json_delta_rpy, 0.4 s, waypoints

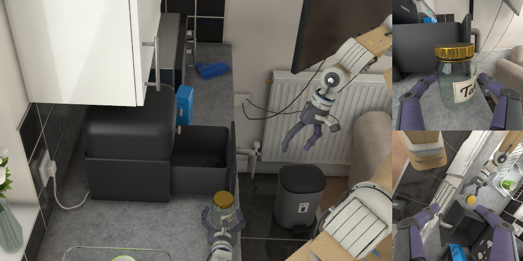R 360 5 325, 11 33 -94, 22 91 34, 73, tips 0 -45 146, 0 45 146. L 487 153 48, 68 -73 -10, -73 -68 -1, 85, tips 0 51 146, 0 -50 147. Camera -174 931 1256, 54 -53 -65, -68 -73 2

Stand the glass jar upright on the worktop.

{"right": {"position": {"x": -0.3, "y": 0.1, "z": 0.1}, "thumb": {"thumb_x": 0.0, "thumb_y": -0.8, "thumb_z": 0.0}, "index": {"index_x": 0.0, "index_y": -0.4, "index_z": 0.0}}, "left": {"position": {"x": -29.5, "y": 32.2, "z": 16.3}, "thumb": {"thumb_x": 0.0, "thumb_y": 0.1, "thumb_z": 0.0}, "index": {"index_x": 0.0, "index_y": 0.7, "index_z": 0.0}}}
